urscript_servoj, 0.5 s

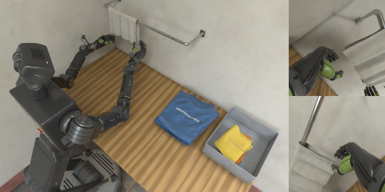R joints 49 -6 -31 66 -23 -18 136, 720 80 1138, 52 84 16, 85 -53 1, 29, tips 15 25 124, 21 68 125, 4 69 125, -12 69 122, -28 71 110. L joints 39 16 19 62 86 -44 18, 704 330 1065, 53 -83 15, -84 -54 0, 44, tips 15 -17 124, 21 -76 125, 4 -76 125, -12 -78 121, -28 -79 109. Torso joints 437. Base. Camera -101 -703 1924, 48 43 -76, 66 -75 0
servoj([0.8606, -0.1127, -0.5337, 1.1497, -0.4045, -0.3149, 2.3677]) # right
rq_move(178) # right
set_thumb([0.015, 0.025, 0.124]) # right
set_index([0.021, 0.068, 0.125]) # right
set_middle([0.004, 0.069, 0.125]) # right
set_ring([-0.012, 0.069, 0.122]) # right
set_little([-0.028, 0.071, 0.110]) # right
servoj([0.6868, 0.2797, 0.3232, 1.0807, 1.4955, -0.7686, 0.3129]) # left
rq_move(137) # left
set_thumb([0.015, -0.017, 0.124]) # left
set_index([0.021, -0.076, 0.125]) # left
set_middle([0.004, -0.076, 0.125]) # left
set_ring([-0.012, -0.078, 0.121]) # left
set_little([-0.028, -0.079, 0.109]) # left
set_torso([0.437])
set_base([0.000, 0.000, 0.0000])

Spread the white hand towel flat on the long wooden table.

servoj([0.8877, -0.1484, -0.5646, 1.0956, -0.5222, -0.3214, 2.4915]) # right
servoj([0.6869, 0.2798, 0.3230, 1.0814, 1.4951, -0.7686, 0.3139]) # left
set_index([0.021, -0.077, 0.125]) # left
set_middle([0.004, -0.077, 0.125]) # left
set_ring([-0.013, -0.077, 0.121]) # left
set_base([0.000, 0.000, -0.0002])
